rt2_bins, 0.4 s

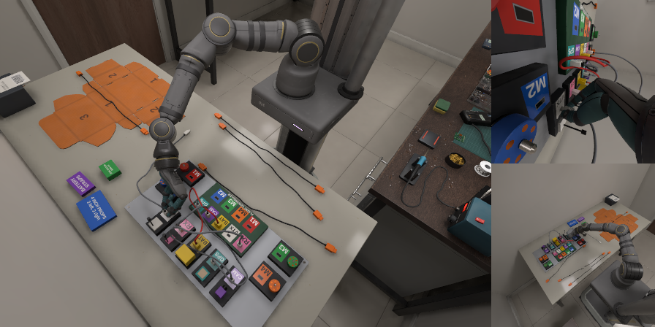R 651 25 40, 72 9 -68, -11 99 2, 1, tips 15 29 104, 13 49 105, 6 38 52. Base. Camera 747 357 696, -45 -36 -82, -67 74 5

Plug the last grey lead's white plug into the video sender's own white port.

0 128 125 124 150 131 117 255 128 132 126 128 124 126 128 128 128 128 128 128
